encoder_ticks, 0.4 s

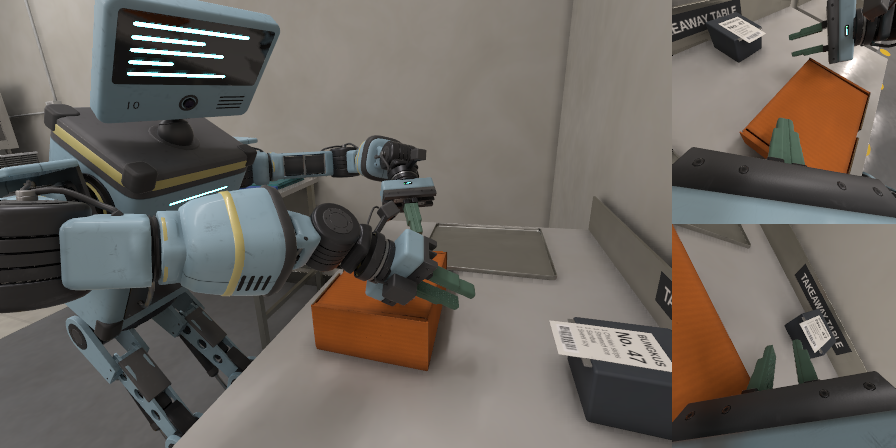R joints 130 33 -105 90 -135 34 2, 728 -93 116, 78 38 -50, 61 -25 75, 25. L joints 118 45 -79 94 -76 48 -21, 629 113 139, 34 -71 -62, -90 -44 1, 0. Torso joints 314. Base. Camera 765 -569 376, -40 87 -30, 91 40 -8
3532,2418,851,3073,514,2432,2068,25,3388,2566,1150,3123,1179,2594,1809,0,314,0,0,2048

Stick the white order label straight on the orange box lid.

3560,2321,701,2835,666,2223,1815,36,3388,2566,1150,3123,1180,2595,1809,0,314,0,0,2048
